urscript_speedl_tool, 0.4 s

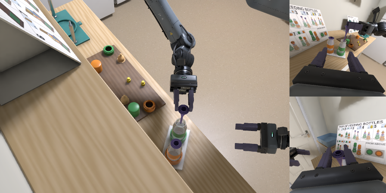R 147 962 582, -4 3 -100, -100 0 4, 39. L 340 1016 494, -96 21 17, 18 0 98, 66. Base. Camera 1197, 1 84 54, 100 -1 0

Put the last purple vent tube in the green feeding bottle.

speedl(in_tool([-0.121, 0.001, 0.011, 0.00, 0.00, 0.00]), a=5) # right
rq_move(155) # right
speedl(in_tool([0.000, 0.000, 0.000, 0.00, 0.00, 0.00]), a=5) # left
rq_move(76) # left
set_base([0.000, 0.000, 0.000])
